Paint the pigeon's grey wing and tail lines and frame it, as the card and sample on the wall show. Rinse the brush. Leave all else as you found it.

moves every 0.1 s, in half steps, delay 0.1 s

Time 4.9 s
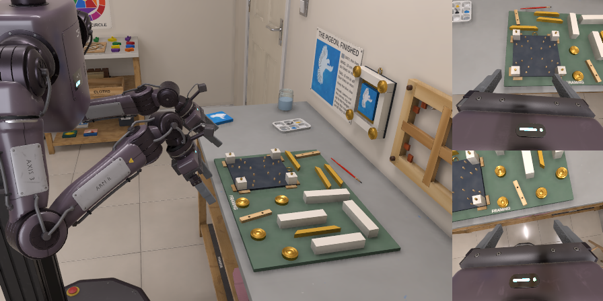C529 R491651469549587505511500401110e409629399 L495649545571570508511500401110e368631549

B517508463
B522510453
B526512444
B529513436
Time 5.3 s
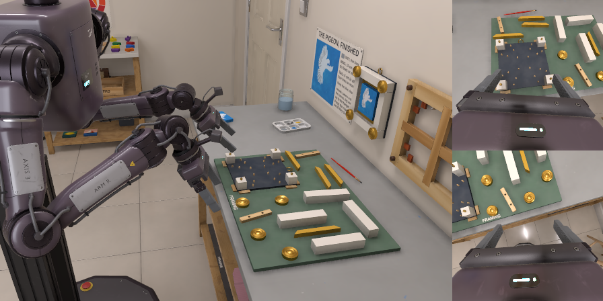C529 R497651459550587499498500400110e407629400 L510650534571570499499500400110e382631553

B531514431
B532514427
B533515425
B534515426
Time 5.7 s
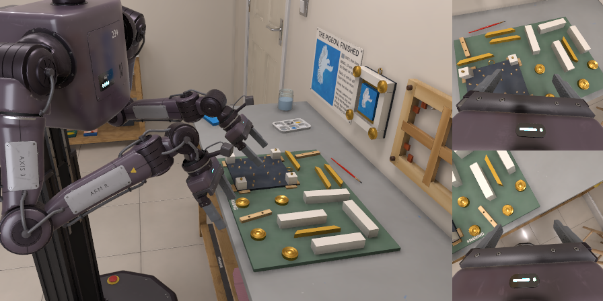C529 R503651441548587488476500403110e403629403 L532650511569571484477500403110e410631558

B533514428
B530513432
B527513438
B524511447
